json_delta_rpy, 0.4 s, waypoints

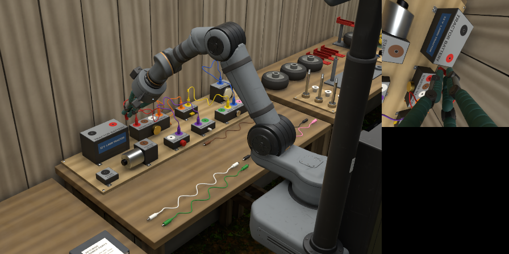R 772 79 171, 62 9 -78, 23 93 29, 9. Base. Camera -398 932 937, 61 -61 -50, -70 -71 1

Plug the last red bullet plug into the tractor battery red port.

{"arm": {"position": {"x": 42.3, "y": 22.9, "z": -4.0}, "rotation": {"roll": 3.2, "pitch": -8.0, "yaw": -2.1}, "grip": 0.00}, "base": {"forward": 0.1, "left": -0.3, "turn_left": 0.0}}
